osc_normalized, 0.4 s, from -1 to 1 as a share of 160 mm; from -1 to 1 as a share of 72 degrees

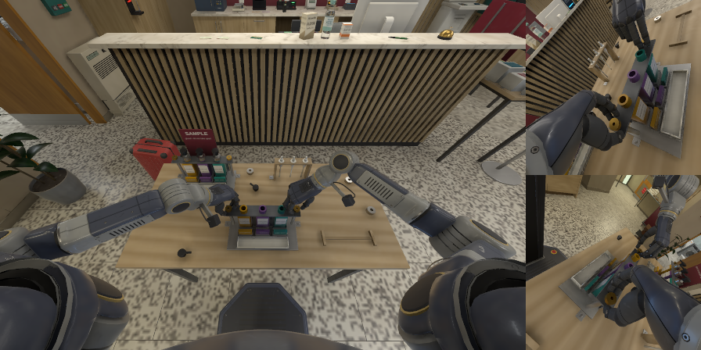R 405 -125 146, 0 0 -100, -23 97 0, 26, tips 15 26 124, 23 67 125, 6 67 125, -9 40 65, -21 39 59. L 403 125 147, -1 0 -100, -73 68 1, 26, tips 16 -26 125, 24 -67 125, 6 -67 125, -10 -41 65, -22 -40 58. Base. Head 0 52. Camera 108 0 725, 61 0 -79, 0 -100 0

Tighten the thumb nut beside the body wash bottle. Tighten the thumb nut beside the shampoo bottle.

[-0.005, -0.002, -0.003, 0.001, 0.001, 0.629, 0.46, 0.000, 0.000, 0.000, 0.000, 0.000, 0.000, 0.000, 0.000, 0.000, 0.000, 0.000, 0.000, 0.000, 0.000, 0.000, 0.013, 0.000, 0.003, 0.000, -0.005, 0.628, 0.46, 0.000, 0.000, 0.000, 0.000, 0.000, 0.000, 0.000, 0.000, 0.000, 0.000, 0.000, 0.006, 0.006, 0.000, 0.010, 0.000, 0.000, 0.000, 0.000, 0.000]
